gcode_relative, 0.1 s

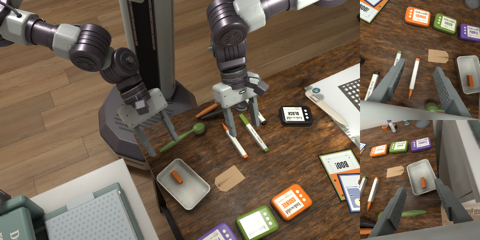R 487 295 871, 42 63 -66, 83 -56 0, 60. L 371 476 870, 41 41 -82, 71 -71 0, 60. Camera 806 439 1553, -51 -16 -85, -31 95 0

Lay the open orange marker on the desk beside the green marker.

M2
